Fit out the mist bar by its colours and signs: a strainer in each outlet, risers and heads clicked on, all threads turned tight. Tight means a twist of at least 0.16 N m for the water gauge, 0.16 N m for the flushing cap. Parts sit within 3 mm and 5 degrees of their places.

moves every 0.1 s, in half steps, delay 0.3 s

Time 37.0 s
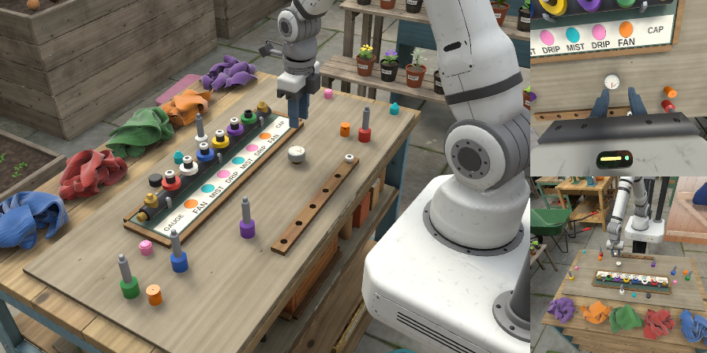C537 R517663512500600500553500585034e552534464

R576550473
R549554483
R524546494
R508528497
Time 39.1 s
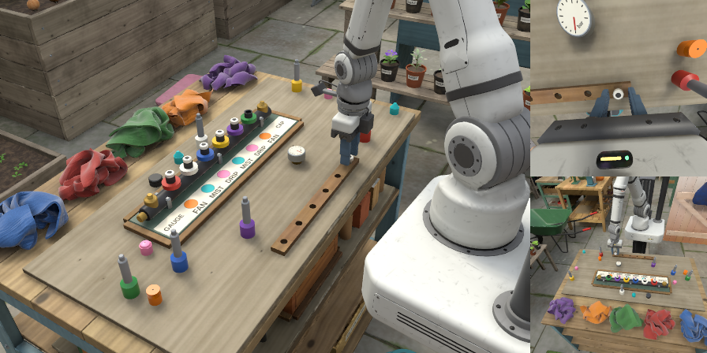C537 R543682503501600500553500585030e558536473

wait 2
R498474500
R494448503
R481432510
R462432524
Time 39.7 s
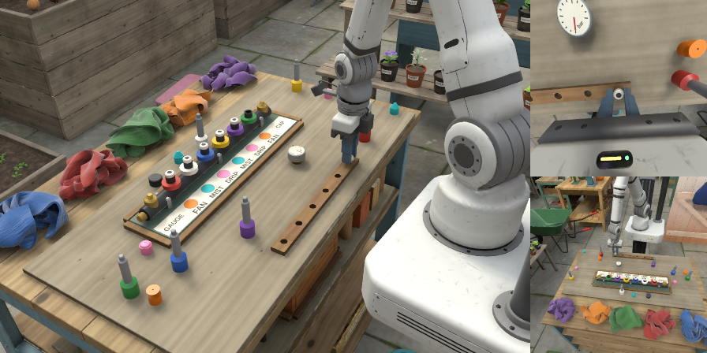C537 R543682503501600500553500585018e558536473

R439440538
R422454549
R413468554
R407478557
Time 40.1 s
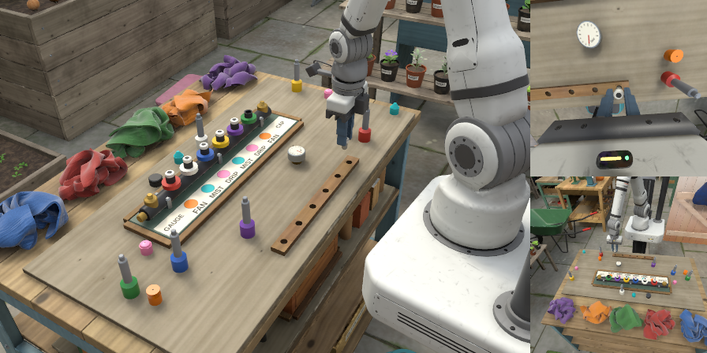C537 R538670505501600500553499585019e562530464

R407486557
R407492559
R407496559
R407500559
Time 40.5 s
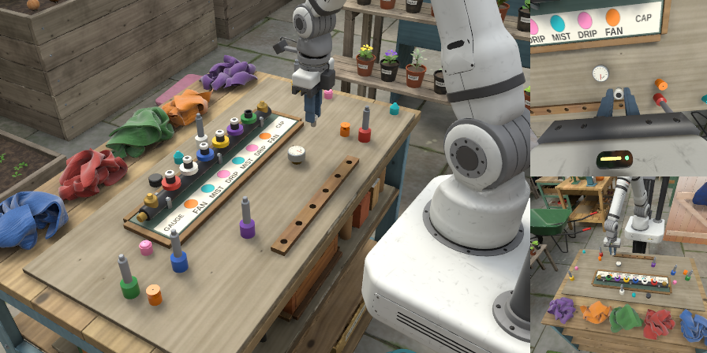C537 R523662515501600500553499585018e555533465

R409500557
R414502552
R435510540500500502500
R458516526
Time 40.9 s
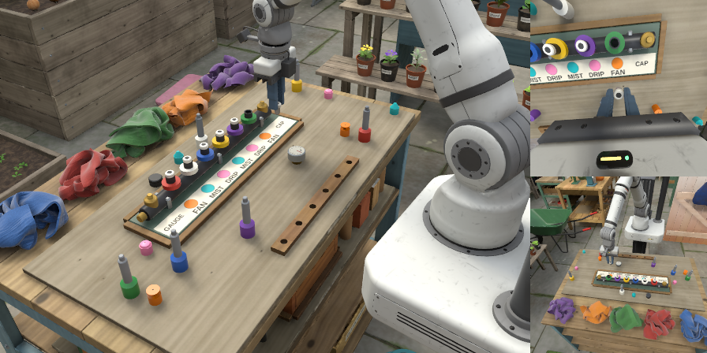C537 R500661530501600500553499585018e544542473

R481512514
hold
hold
hold
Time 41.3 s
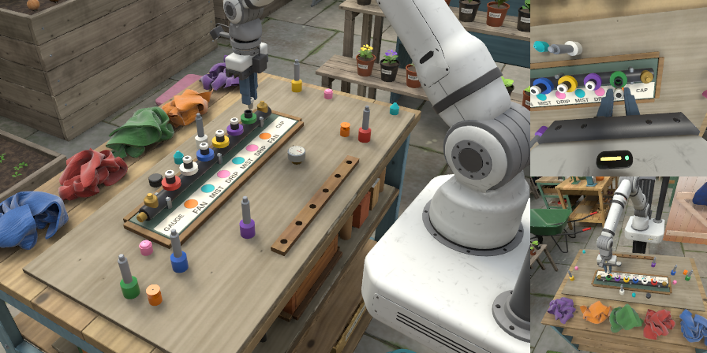C537 R485663538501600500553500585018e536552480

R500508500
R500516500498500500500
R500524500
R500524500
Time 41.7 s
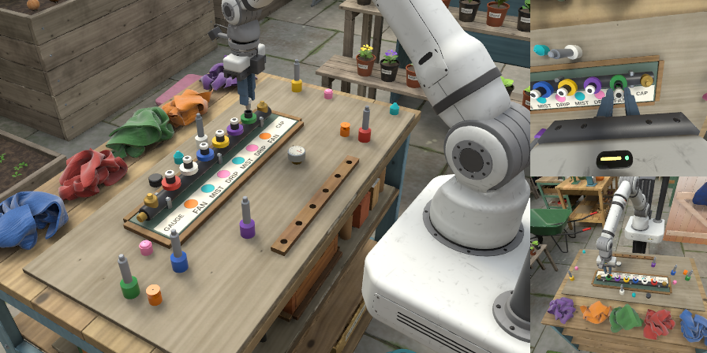C537 R484664539500600500553500585018e535553480

R500520498
R500514500500500500516
R500508500
hold
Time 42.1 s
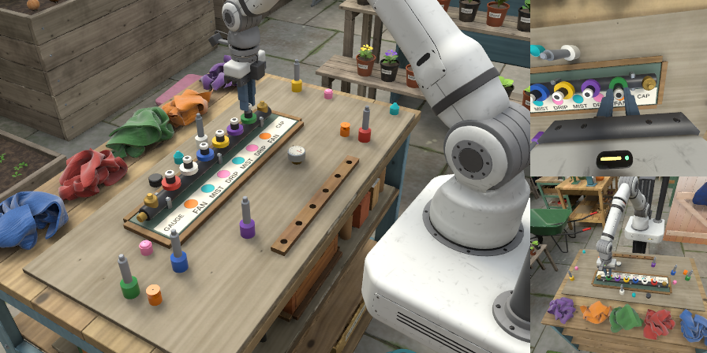C537 R484668539500600499553501585018e534555482

hold
hold
hold
hold
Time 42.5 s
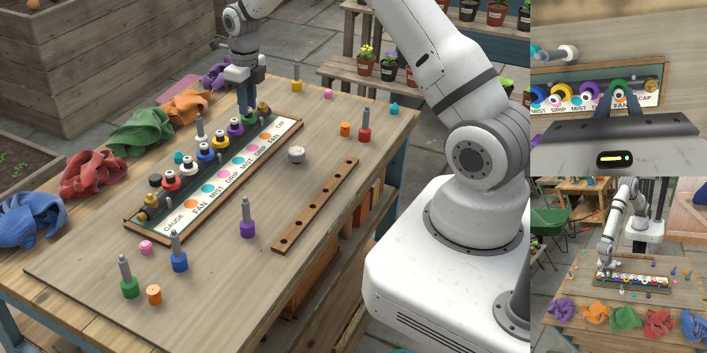C537 R484670539500600499553501585030e533556482

hold
R500476500
R502454504
R512454519
R524468538
R536482563
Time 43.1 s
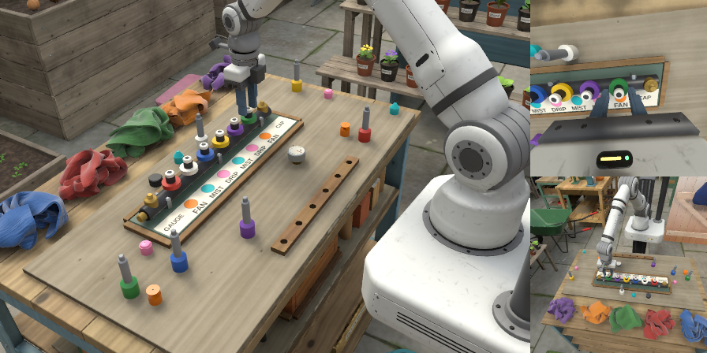C537 R484669539500600499553501585034e534555482

R548494582
R553500590
R553502592
R551500592502500500500
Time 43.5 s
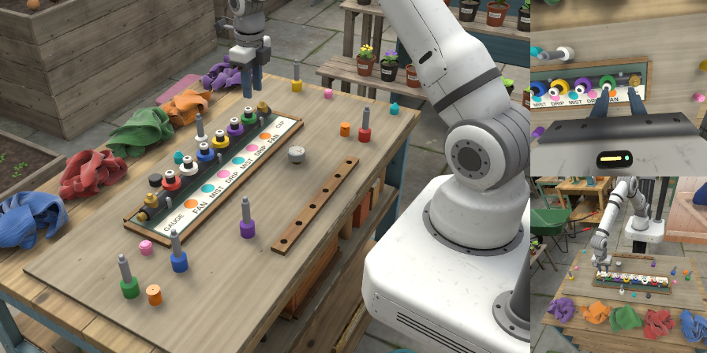C537 R489661547500600499553501585034e538554484

R553498590
R553498590
R551500590
R550500588
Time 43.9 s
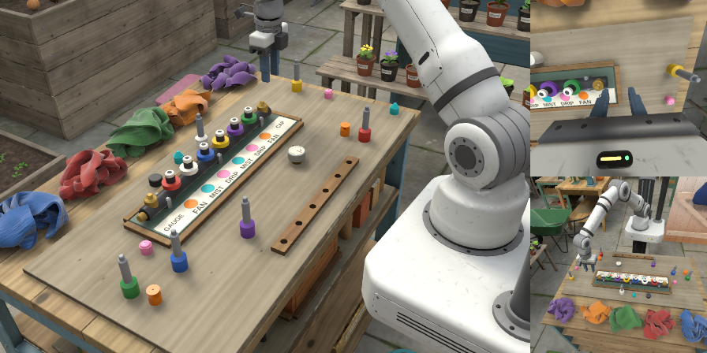C537 R500661567500600499553501585034e542562495

R548500582
R538500565
R526500546
R512498523
